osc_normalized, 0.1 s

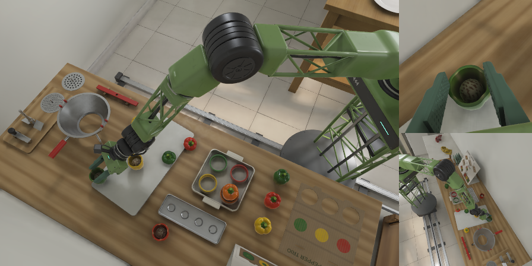R 1212 15 78, 82 21 -53, 24 -97 0, 47. Base. Camera 908 403 1055, -11 -43 -90, -97 24 1

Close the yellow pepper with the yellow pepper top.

[-0.026, -0.029, 0.036, 0.000, 0.000, 0.000, 0.10, 0.000, 0.000, 0.000]
